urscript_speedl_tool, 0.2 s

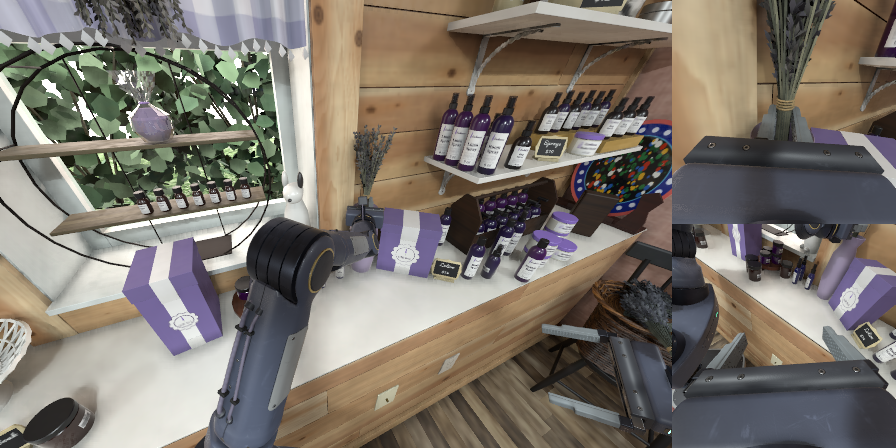R 393 427 200, -75 43 51, 44 -25 86, 110. L 103 350 677, 15 -7 99, 99 0 -15, 20. Camera 646, 0 55 84, 100 0 0

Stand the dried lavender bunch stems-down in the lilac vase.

speedl(in_tool([0.000, 0.000, 0.000, 0.00, 0.00, 0.00]), a=5) # right
rq_move(0) # right
speedl(in_tool([-0.019, 0.000, -0.002, -0.02, 0.00, 0.00]), a=5) # left
rq_move(255) # left
